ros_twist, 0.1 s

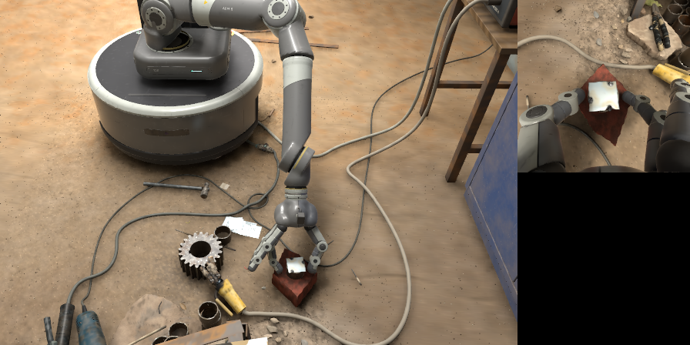R 710 386 77, 67 0 -75, 0 -100 0, 63, tips 0 -44 175, 30 112 167, 0 42 178, -30 110 168. Camera 1408 290 1097, -72 0 -70, -1 100 1

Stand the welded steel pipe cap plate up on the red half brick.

twist: {linear: {x: 0.000, y: 0.000, z: 0.000}, angular: {x: 0.00, y: 0.00, z: 0.00}}
gripper: {position: 0.066}
thumb: {thumb_x: 0.000, thumb_y: -0.011, thumb_z: 0.000}
index: {index_x: 0.000, index_y: 0.000, index_z: 0.000}
middle: {middle_x: 0.000, middle_y: 0.013, middle_z: 0.000}
ring: {ring_x: 0.000, ring_y: 0.026, ring_z: -0.025}
